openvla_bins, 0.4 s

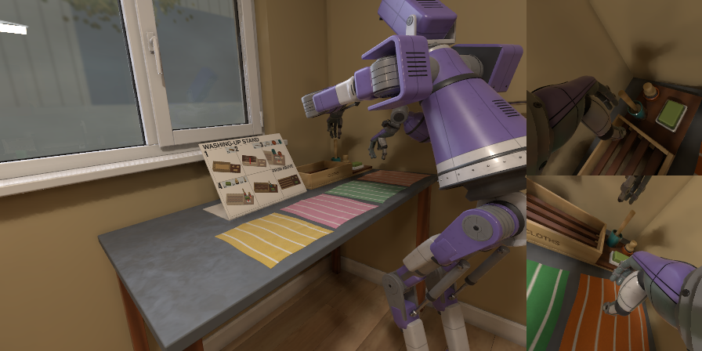R 559 -93 1238, 8 97 21, -35 -17 92, 46, tips 15 17 124, 24 77 125, 6 77 125, -10 40 66. L 394 -214 1375, 8 97 21, 15 20 -97, 46, tips 15 -16 124, 24 -77 125, 6 -77 125, -10 -40 66. Base. Camera 329, -8 -97 -21

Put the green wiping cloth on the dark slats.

129 128 125 128 126 128 121 128 128 128 128 128 128 128 128 128 128 128 128 124 154 80 127 110 124 122 128 128 128 128 128 128 128 128 128 128 128 128 128 128 128
